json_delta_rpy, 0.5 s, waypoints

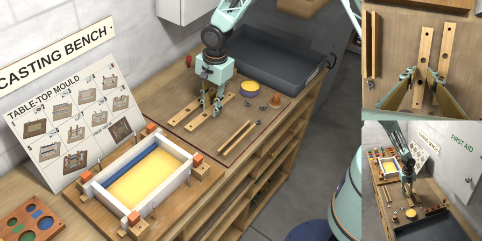R 680 100 40, 0 0 -100, 100 -3 0, 34. Camera 85 977 996, 47 -54 -70, -76 -65 0

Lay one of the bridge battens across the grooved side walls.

{"arm": {"position": {"x": -1.5, "y": 21.8, "z": 57.8}, "rotation": {"roll": -0.2, "pitch": -0.1, "yaw": 0.1}, "grip": 0.16}}
